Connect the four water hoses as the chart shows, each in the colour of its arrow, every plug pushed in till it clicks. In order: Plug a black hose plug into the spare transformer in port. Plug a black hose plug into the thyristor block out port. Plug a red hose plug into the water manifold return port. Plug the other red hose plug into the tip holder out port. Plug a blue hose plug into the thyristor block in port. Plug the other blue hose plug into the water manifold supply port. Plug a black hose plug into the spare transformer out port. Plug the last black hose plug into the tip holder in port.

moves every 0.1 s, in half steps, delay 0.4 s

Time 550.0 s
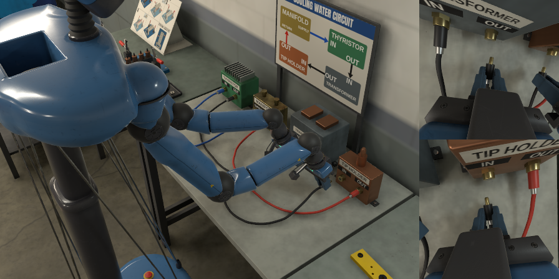C539 R585796542532594512554492416016e492754506 L565795573542591501552477418016e460736577

hold
L501500503
hold
L500500500
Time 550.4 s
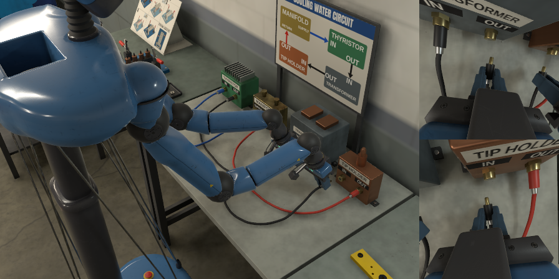C539 R585795542532594512554492416016e492754506 L565795573542591502552477418016e460736577

hold
hold
R508498498 L505498508
R518498497 L508498517
R525498502499500502500 L513500520
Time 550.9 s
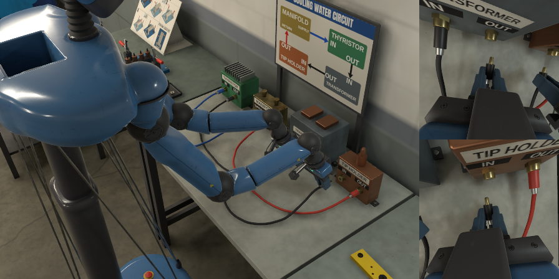C539 R585795542532594512554492416016e492754506 L565795573542591502552477418016e461736577

R526500504 L518500521
R525498509 L520498520
R524498511 L521500516
R520498513 L520498513
